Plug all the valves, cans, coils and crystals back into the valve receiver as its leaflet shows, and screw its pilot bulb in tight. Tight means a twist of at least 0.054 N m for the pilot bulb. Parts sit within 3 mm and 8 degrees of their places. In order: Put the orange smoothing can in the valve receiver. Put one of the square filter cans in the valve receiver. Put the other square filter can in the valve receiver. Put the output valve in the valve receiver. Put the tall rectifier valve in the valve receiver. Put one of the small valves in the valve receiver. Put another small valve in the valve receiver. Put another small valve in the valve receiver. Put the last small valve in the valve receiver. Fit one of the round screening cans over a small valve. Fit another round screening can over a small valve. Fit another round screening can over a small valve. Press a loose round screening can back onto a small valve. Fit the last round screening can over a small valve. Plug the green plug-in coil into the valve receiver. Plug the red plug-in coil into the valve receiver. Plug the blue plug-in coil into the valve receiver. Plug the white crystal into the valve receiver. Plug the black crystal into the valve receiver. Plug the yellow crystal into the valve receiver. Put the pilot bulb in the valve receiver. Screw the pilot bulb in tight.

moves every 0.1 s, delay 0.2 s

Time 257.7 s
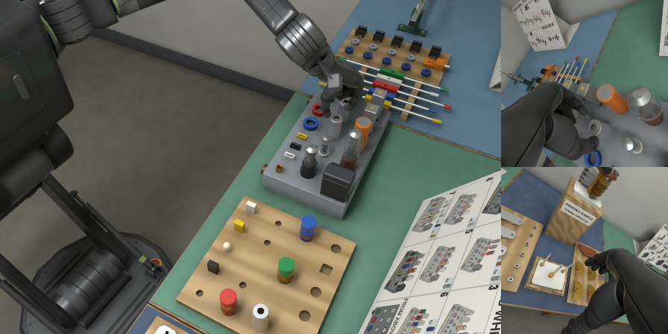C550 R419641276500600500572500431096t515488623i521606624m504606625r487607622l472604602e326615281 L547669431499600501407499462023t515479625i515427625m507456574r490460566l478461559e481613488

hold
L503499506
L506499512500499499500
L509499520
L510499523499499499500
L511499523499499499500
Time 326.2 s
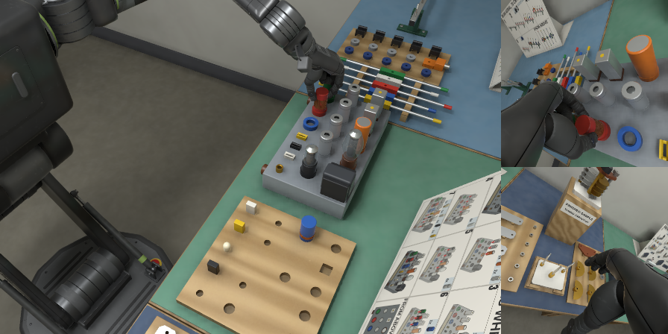C550 R419641276500600500572500431096t515488623i521606624m504606625r487607622l472604602e326614281 L541679453499600502402500479013t516474624i515436625m507455563r490457556l478458551e468623509

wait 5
Lt501489497i501511497
Lt499500500i500501500
Lt500501500i500499500
Lt500501500i500499500
Lt500502500i500498500
Lt500503500i500498500
Lt500507500i500491500m500501504r500502503l500501503
Lt500505500i500493500m500502507r500501503
L500499500t500503500m499501509r500502506l501502506
Ll500501503
Lm499499504l500500503
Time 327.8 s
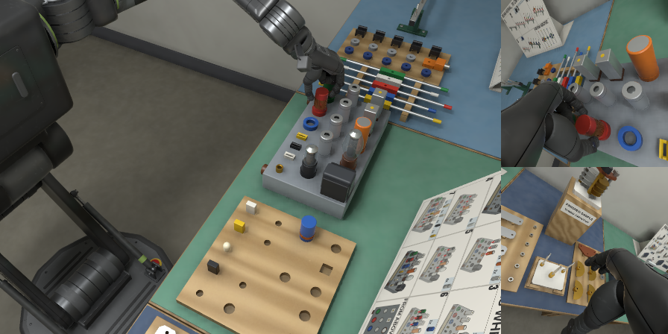C550 R419641276500600500572500431096t515488623i521606624m504606625r487607622l472604602e326614281 L541678453499600502402500479025t515481624i515426626m507457568r490458559l478459553e468623509

Lm500500502r500500502l500500502
L499497500m500500502r500500502
L499493500r500500502
L499488500r500500502l501500501
L500484500
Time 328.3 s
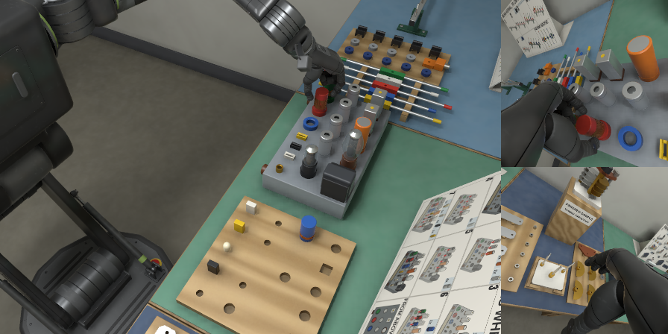C550 R419641276500600500572500431096t515488623i521606624m504606625r487607622l472604602e326614281 L541678453499600502402500479026t515482624i515425626m506457574r490459564l478460558e468623509

L500481500
L500478500l500501501
L500478500r500501501
L500480500
L499486500
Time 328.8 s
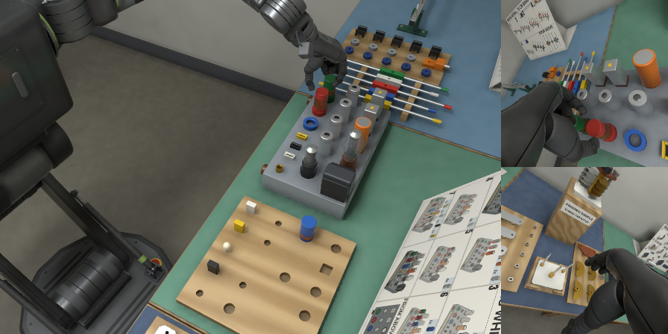C550 R419641276500600500572500431096t515488623i521606624m504606625r487607622l472604602e326614281 L541669453499600502402500479026t515482624i515425626m506457574r490459566l479461559e468622509

L499492499
hold
hold
hold
L497499494
L494499486
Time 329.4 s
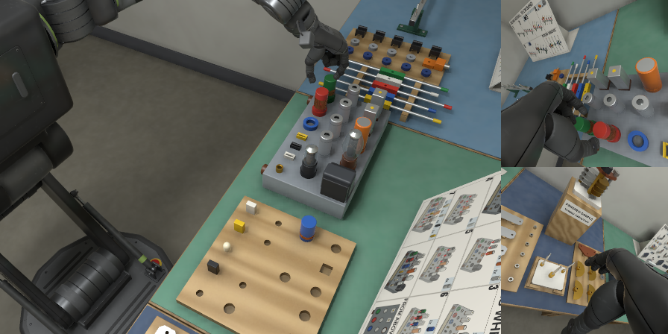C550 R419641276500600500572500431096t515488623i521606624m504606625r487607622l472604602e326614281 L541665453499600502402500479026t515482624i515425626m506457574r490460566l479461559e468621509

L491498478
L489498473499500500500
L487498468
L486498464e514494483
L484497460
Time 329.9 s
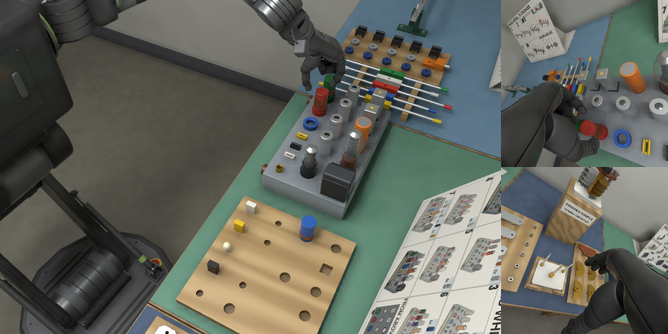C550 R419641276500600500572500431096t515488623i521606624m504606625r487607622l472604602e326614281 L537665443499600501402500479026t515482624i515425626m506457574r490460566l479461559e472621505

L483497457
L482498455499500500500
L482498453
L485498453e517494466
L488499452e517493461
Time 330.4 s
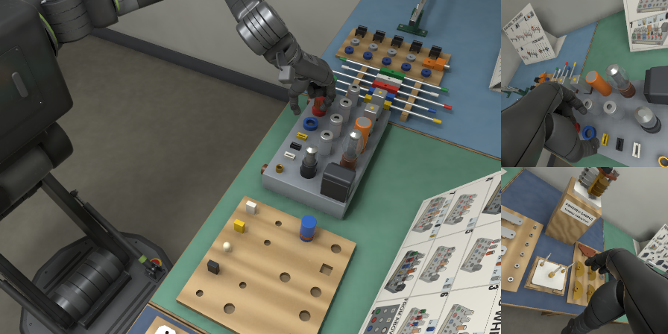C550 R419641276500600500572500431096t515488623i521606624m504606625r487607622l472604602e326614281 L529664422500600500402500479026t515482624i515425626m506457574r490460566l479461559e480618492

L493500452e516495458
L497502453500500500500e514498456
L501501452e511498456
Re499498500 L503499452
L503501452
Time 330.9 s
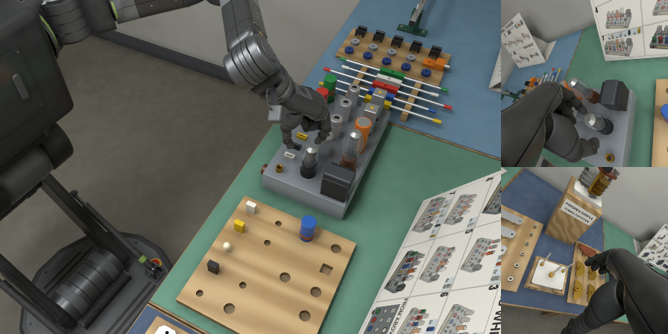C550 R419641276500600500572500431096t515488623i521606624m504606625r487607622l472604602e326614281 L526664398500600500402500479026t515482624i515425626m506457574r490460566l479461559e488616471

L503505454
L503507456e501501457
L502514462
L501522475
L500527486
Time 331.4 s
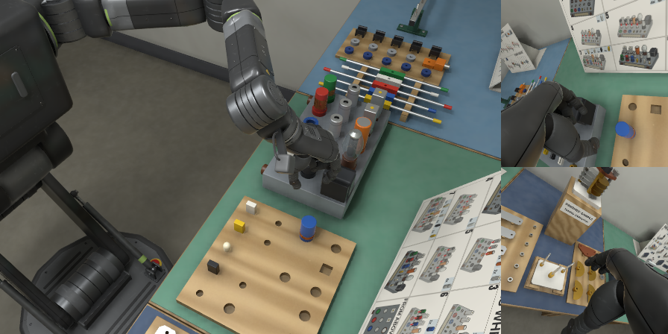C550 R419641275500600500572500431096t515488623i521606624m504606625r487607622l472604602e326614281 L528668375499600500402499479026t515482624i515425626m506457574r490460566l479461559e489617449

L499526496
L499522500
L500516502
L500511502
L499505502
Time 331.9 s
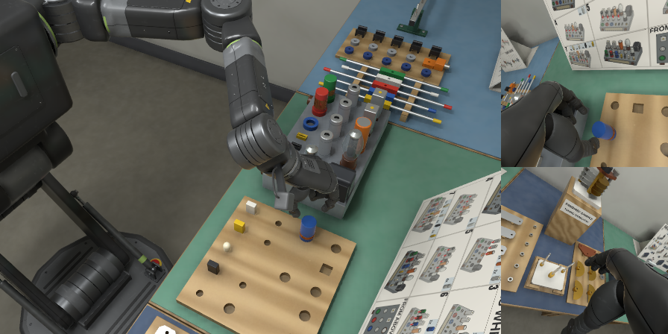C550 R419641276500600500572500431096t515488623i521606624m504606625r487607622l472604602e326614281 L528680372500600500402500479026t515482624i515425626m506457574r490460566l479461559e489623444

hold
hold
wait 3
L500499503
hold
hold
